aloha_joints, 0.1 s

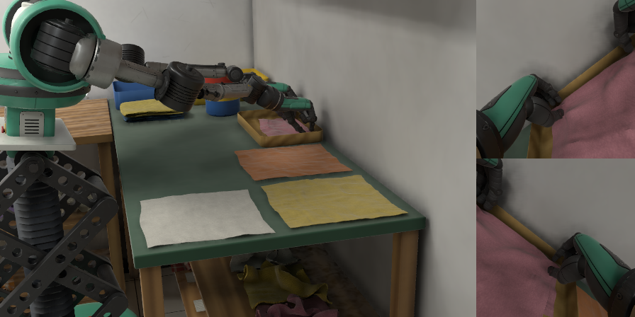R joints 73 -1 -74 39 5 -44 71, 754 4 27, 38 -2 -92, 92 -4 38, 4, tips 15 33 124, 16 61 125, 6 44 69, -10 40 63, -21 40 56. L joints 67 20 -51 41 56 -23 -5, 786 189 30, 38 -10 -92, -89 24 -39, 14, tips 15 -31 124, 21 -59 126, 4 -60 125, -13 -62 122, -28 -62 110. Torso joints 222. Base. Camera -88 -1597 533, 34 89 -31, 93 -37 -4
[1.168, 0.345, -0.895, 0.712, 0.970, -0.409, -0.087, 0.15, 0.015, -0.031, 0.124, 0.021, -0.059, 0.126, 0.004, -0.060, 0.125, -0.013, -0.062, 0.122, -0.028, -0.062, 0.110, 1.269, -0.020, -1.290, 0.689, 0.086, -0.771, 1.245, 0.04, 0.015, 0.033, 0.124, 0.016, 0.061, 0.125, 0.006, 0.044, 0.069, -0.010, 0.040, 0.063, -0.021, 0.040, 0.056, 0.222, 0.000, 0.000, 0.000]

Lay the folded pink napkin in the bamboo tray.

[1.157, 0.364, -0.893, 0.754, 0.940, -0.422, -0.049, 0.24, 0.015, -0.028, 0.124, 0.021, -0.067, 0.125, 0.004, -0.065, 0.126, -0.013, -0.066, 0.122, -0.028, -0.067, 0.109, 1.268, -0.011, -1.285, 0.712, 0.099, -0.789, 1.231, 0.14, 0.015, 0.027, 0.124, 0.014, 0.067, 0.125, 0.006, 0.044, 0.073, -0.010, 0.040, 0.065, -0.021, 0.040, 0.058, 0.222, 0.000, 0.000, 0.000]
